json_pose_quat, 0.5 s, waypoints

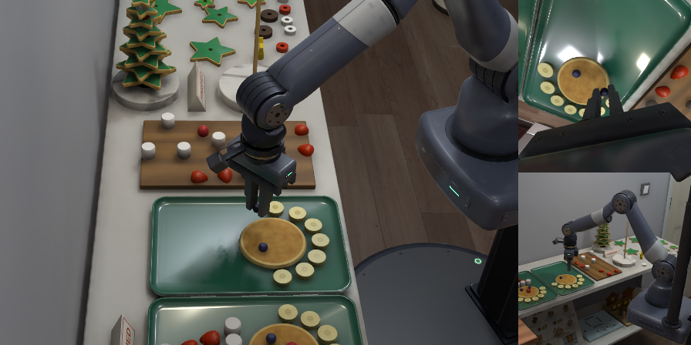R 569 77 62, -1 0 -100, 50 -87 0, 15. Base. Camera 987 1022 1081, -30 -68 -68, -93 36 5
{"arm": {"position": [0.569, 0.077, 0.062], "rotation": [0.001, 0.966, 0.257, -0.004], "gripper": 0.015}, "base": [0.000, 0.000, 0.000]}

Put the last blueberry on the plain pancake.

{"arm": {"position": [0.567, 0.096, 0.055], "rotation": [-0.001, 0.966, 0.258, -0.003], "gripper": 0.014}}
